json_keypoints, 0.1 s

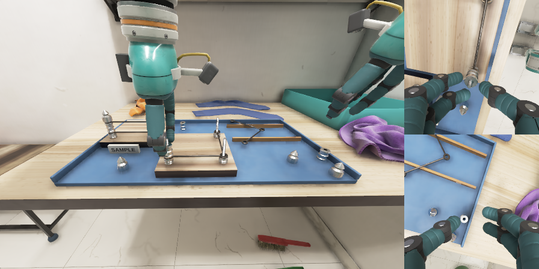R 441 -274 128, 39 -3 -92, 36 -92 18, 28, tips 0 -23 146, 12 22 147, -12 22 146. L 401 66 79, 11 7 -99, -99 -12 -12, 15, tips 0 18 145, 12 -20 148, -12 -9 145. Base. Head -1 28. Camera 193 -1 201, 89 -1 -46, -1 -100 0
{"right": {"points": [394.6, -271.0, 238.7, 432.7, -251.8, 124.0, 450.0, -296.2, 132.5], "thumb": [0.0, -23.4, 145.6], "index": [11.5, 21.9, 146.5], "middle": [-11.5, 22.4, 146.5]}, "left": {"points": [387.6, 56.8, 197.9, 383.8, 63.7, 76.9, 418.5, 67.9, 81.1], "thumb": [0.0, 18.3, 145.4], "index": [11.5, -19.6, 147.5], "middle": [-11.5, -8.5, 144.7]}, "base": [0.0, 0.0, 0.000], "head": [-0.013, 0.481]}

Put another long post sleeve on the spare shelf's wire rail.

{"right": {"points": [394.4, -270.1, 222.1, 430.9, -252.1, 106.6, 449.7, -296.1, 115.9], "thumb": [0.0, -23.0, 145.5], "index": [11.5, 22.1, 146.5], "middle": [-11.5, 22.0, 146.4]}, "left": {"points": [386.9, 57.5, 217.9, 377.4, 62.2, 95.9, 425.0, 69.3, 102.1], "thumb": [0.0, 23.0, 145.3], "index": [11.5, -22.6, 146.5], "middle": [-11.5, -20.6, 146.0]}, "base": [-0.1, 0.0, 0.000], "head": [-0.012, 0.479]}
